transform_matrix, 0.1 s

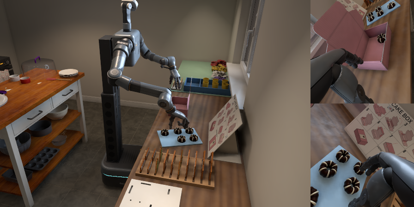R 480 -560 115, -3 0 -100, 96 27 -3, 74, tips 17 2 124, 28 92 125, 6 92 125, -13 40 67. L 437 89 143, -1 0 -100, -58 82 0, 96, tips 16 13 122, 29 -105 124, 6 -107 125, -13 -40 67. Base. Camera 449 -1839 891, -8 90 -44, 99 10 2
right matrix: -0.274 0.961 -0.031 0.480 0.962 0.274 -0.002 -0.560 0.006 -0.030 -1.000 0.115; gripper: 0.074; thumb: 0.017 0.002 0.124; index: 0.028 0.092 0.125; middle: 0.006 0.092 0.125; ring: -0.013 0.040 0.067
left matrix: -0.817 -0.576 -0.005 0.437 -0.576 0.817 -0.001 0.089 0.005 0.003 -1.000 0.143; gripper: 0.096; thumb: 0.016 0.013 0.122; index: 0.029 -0.105 0.124; middle: 0.006 -0.107 0.125; ring: -0.013 -0.040 0.067
base: 0.000 0.000 0.000

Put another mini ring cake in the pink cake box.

right matrix: -0.121 0.993 -0.014 0.484 0.993 0.121 0.007 -0.566 0.009 -0.013 -1.000 0.115; thumb: 0.017 0.001 0.124; ring: -0.013 0.040 0.066
left matrix: -0.817 -0.577 -0.005 0.437 -0.577 0.817 -0.001 0.089 0.005 0.002 -1.000 0.143; thumb: 0.017 0.013 0.122; index: 0.029 -0.106 0.124; middle: 0.006 -0.108 0.125
